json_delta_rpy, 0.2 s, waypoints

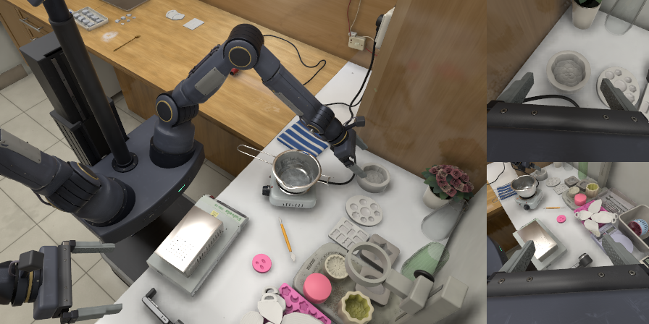R 410 -300 332, 45 69 -57, 84 -55 0, 110. L 628 460 97, 68 31 -67, 41 -91 0, 110. Camera 744 -323 965, -38 49 -79, 79 61 0

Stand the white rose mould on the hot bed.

{"right": {"position": {"x": 0.3, "y": 0.1, "z": -0.2}}, "left": {"position": {"x": 12.8, "y": 4.2, "z": -20.8}}}
